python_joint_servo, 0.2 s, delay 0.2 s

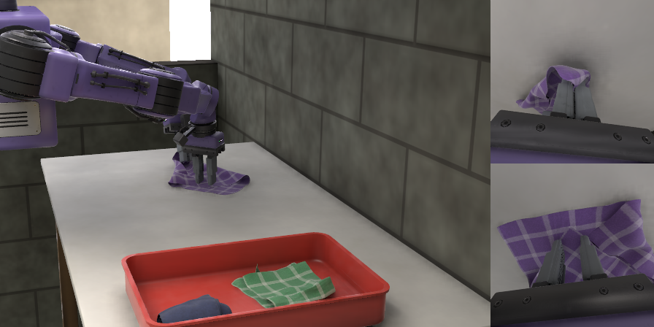R joints 74 -16 85 46 -77 -87 44, 512 159 21, 7 7 -100, -72 70 0, 25. L joints 72 67 87 87 -51 -76 -45, 507 335 31, 0 -39 -92, 98 19 -8, 6. Torso joints 763. Base. Camera 26 -1511 550, 32 91 -27, 94 -33 1
right.servo_j([1.284, -0.283, 1.476, 0.800, -1.349, -1.520, 0.765])
right.gripper.move(0.025)
left.servo_j([1.265, 1.174, 1.523, 1.521, -0.889, -1.318, -0.791])
left.gripper.move(0.006)
torso.move(0.763)
base.move(0.000, 0.000, 0.000)

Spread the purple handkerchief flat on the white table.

right.servo_j([1.257, -0.292, 1.489, 0.778, -1.383, -1.510, 0.751])
left.servo_j([1.265, 1.173, 1.523, 1.519, -0.887, -1.320, -0.792])
left.gripper.move(0.004)
